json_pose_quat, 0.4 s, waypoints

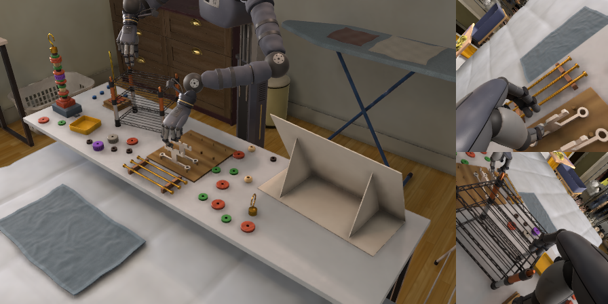R 479 -60 248, 0 0 -100, 65 76 0, 77, tips 15 1 125, 24 93 126, 6 93 125, -10 40 66, -22 39 59. L 546 393 105, 0 0 -100, -96 -29 0, 20, tips 15 -30 125, 24 -64 125, 6 -64 125, -10 -40 66, -22 -39 60. Base. Camera 1143 1618 982, -47 -68 -57, -83 56 0
{"right": {"position": [0.479, -0.060, 0.248], "rotation": [0.002, 0.346, 0.938, 0.001], "gripper": 0.077, "thumb": [0.015, 0.001, 0.125], "index": [0.024, 0.093, 0.126], "middle": [0.006, 0.093, 0.125], "ring": [-0.010, 0.040, 0.066], "little": [-0.022, 0.039, 0.059]}, "left": {"position": [0.546, 0.393, 0.105], "rotation": [0.002, -0.804, 0.595, -0.001], "gripper": 0.020, "thumb": [0.015, -0.030, 0.125], "index": [0.024, -0.064, 0.125], "middle": [0.006, -0.064, 0.125], "ring": [-0.010, -0.040, 0.066], "little": [-0.022, -0.039, 0.060]}, "base": [0.000, 0.000, 0.000]}

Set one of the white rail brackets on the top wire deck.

{"right": {"little": [-0.021, 0.039, 0.059]}, "left": {"position": [0.546, 0.393, 0.062], "rotation": [-0.001, -0.802, 0.597, 0.000], "index": [0.024, -0.064, 0.126], "ring": [-0.009, -0.040, 0.065], "little": [-0.021, -0.039, 0.060]}, "base": [0.000, 0.000, -0.001]}
